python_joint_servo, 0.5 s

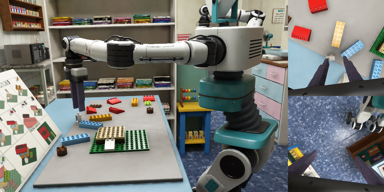R joints -7 114 30 112 -59 100 -147, 341 -377 1080, 0 0 -100, 0 100 0, 128. L joints 95 66 -90 77 -89 96 -92, 488 478 928, -1 0 -100, -97 23 1, 48. Torso joints 322. Base. Camera -353 1082 1222, 61 -75 -25, -78 -62 -3
right.servo_j([-0.122, 1.988, 0.521, 1.956, -1.037, 1.741, -2.572])
right.gripper.move(0.128)
left.servo_j([1.658, 1.156, -1.566, 1.347, -1.550, 1.667, -1.609])
left.gripper.move(0.048)
torso.move(0.322)
base.move(0.000, 0.000, 0.000)

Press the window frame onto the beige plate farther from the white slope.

right.servo_j([-0.123, 1.988, 0.522, 1.954, -1.036, 1.742, -2.574])
left.servo_j([1.645, 1.088, -1.581, 1.268, -1.552, 1.633, -1.697])
